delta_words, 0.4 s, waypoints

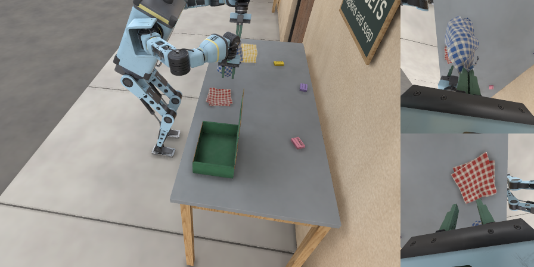R 153 828 1267, 0 100 1, -98 0 18, 43. L 211 675 1421, -6 94 -34, 99 0 -16, 2. Base. Camera 973, 0 71 70, 100 0 0

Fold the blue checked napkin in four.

R right 0 L right 1 down 16 away 8 tipnear 1 close 2 B500500500
